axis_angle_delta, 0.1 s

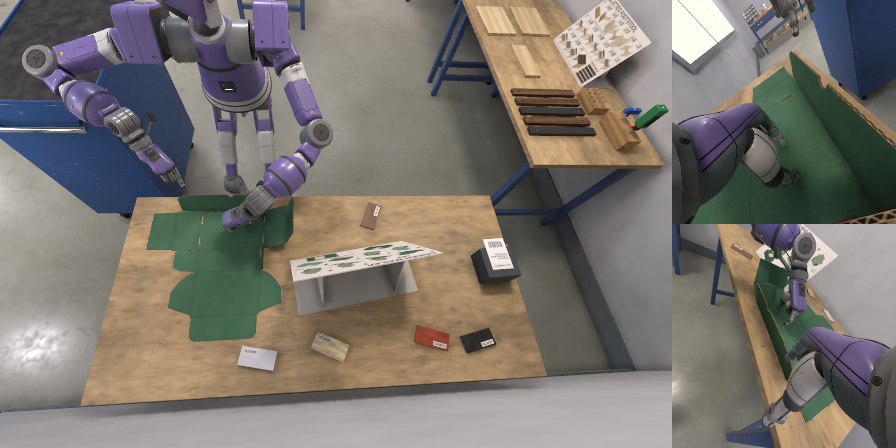R 351 -191 105, 0 0 -100, 72 70 0, 61, tips 15 -7 124, 15 95 127, 6 44 74, -10 40 66. L 513 25 17, 0 0 -100, -7 100 0, 25, tips 17 -17 124, 16 -69 124, 7 -45 64, -10 -43 56. Base. Camera 1019 259 1039, -44 10 -89, 8 99 8

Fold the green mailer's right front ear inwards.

right position: 0.2 -0.1 -2.3; gripper: 5.4; thumb: 0.0 0.2 0.0; index: 0.0 0.4 -0.1; middle: 0.1 0.0 0.0; ring: 0.0 0.1 0.0
left position: -0.2 0.2 -1.7; rotation: -0.70 0.68 -0.24 0.5; gripper: 1.0; thumb: -0.1 -0.8 -0.1; index: 0.0 -0.1 0.0; middle: 0.0 -0.1 -0.1; ring: 0.0 0.0 0.0
base: 0.0 0.0 0.0
